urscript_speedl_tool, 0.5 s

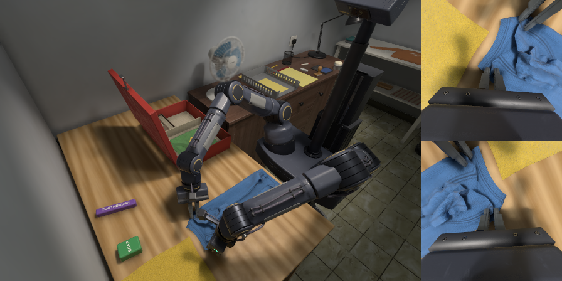R -46 784 469, 6 95 -31, -98 0 -21, 10. L 25 784 360, -27 95 15, 47 0 88, 9. Base. Camera 802, 1 66 75, 100 -2 0

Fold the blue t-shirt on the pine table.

speedl(in_tool([0.001, -0.012, 0.000, 0.00, 0.01, 0.00]), a=5) # right
rq_move(238) # right
speedl(in_tool([-0.001, 0.011, 0.000, 0.00, 0.00, 0.00]), a=5) # left
rq_move(241) # left
set_base([0.000, 0.000, 0.000])
